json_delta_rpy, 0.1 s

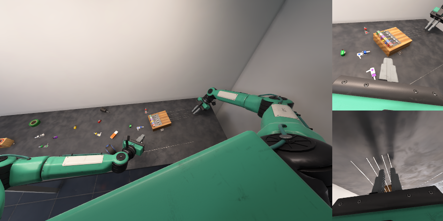R 557 -458 32, 1 60 -80, -100 4 1, 14. L 460 -8 114, 65 -60 -47, -68 -73 0, 0. Base. Head -22 51. Camera 126 -31 760, 57 -23 -78, -38 -93 0

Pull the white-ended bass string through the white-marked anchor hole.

{"right": {"position": {"x": -11.5, "y": 10.5, "z": 4.6}, "rotation": {"roll": -3.6, "pitch": -0.2, "yaw": -0.7}, "grip": 0.10}}
